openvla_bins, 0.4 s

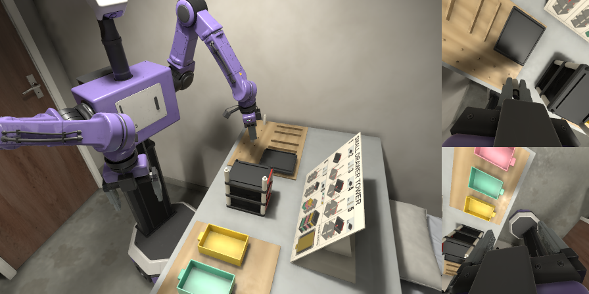R -210 133 654, 7 78 62, -97 20 -15, 94. L 136 -51 1082, 23 77 60, -4 62 -78, 16. Base. Camera 821, -7 -78 -62

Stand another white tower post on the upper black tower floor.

128 128 128 128 128 128 255 89 155 71 131 161 154 0 128 128 128
